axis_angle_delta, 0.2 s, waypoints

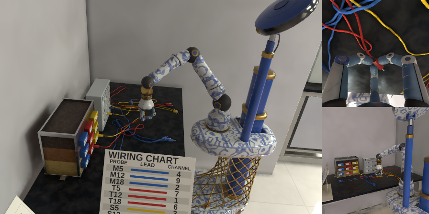R 518 -40 44, 1 -2 -100, -54 -84 1, 11, tips 0 -14 130, 13 8 132, -10 3 130. Base. Camera 710 1411 990, -17 -85 -50, -99 15 7

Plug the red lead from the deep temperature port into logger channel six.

position: -1.7 1.0 -0.6; rotation: 0.00 0.04 1.00 14.5; gripper: 0.0; thumb: 0.0 0.5 -0.3; index: -1.0 -0.7 -0.7; middle: 0.7 -0.1 -0.4
base: 0.0 0.0 0.0
